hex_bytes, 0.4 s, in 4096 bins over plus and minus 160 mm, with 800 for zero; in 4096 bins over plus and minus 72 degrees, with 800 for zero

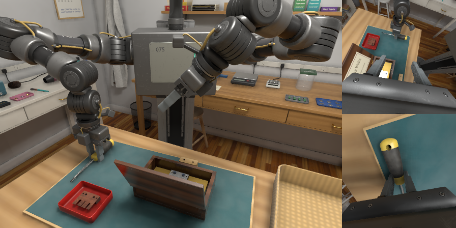R -261 464 573, 0 100 0, 92 1 -39, 26. L -6 224 502, -63 74 25, 37 -1 93, 70. Camera 488, 0 47 88, 100 1 0

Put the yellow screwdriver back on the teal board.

7FD8007FA8008008008128008008008008008005E2
